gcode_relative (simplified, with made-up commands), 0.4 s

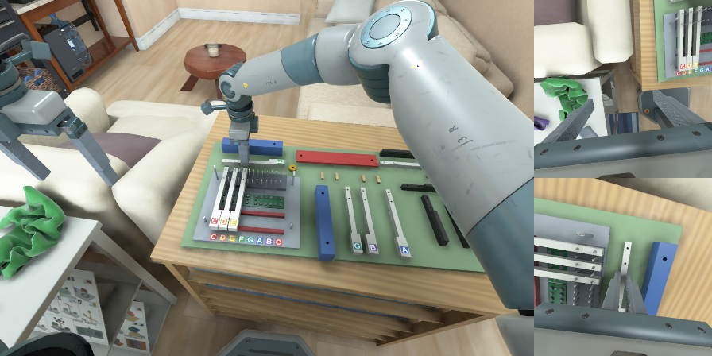R 654 126 37, 0 0 -100, 100 3 0, 11. L 395 400 236, 0 0 -100, 0 -100 0, 128. Base. Camera 132 10 586, 64 6 -77, 9 -100 0

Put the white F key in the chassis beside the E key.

T1 G91 G1 X-10.3 Y-1.7 Z61.3 A0.0 B0.0 C22.9 S0.0
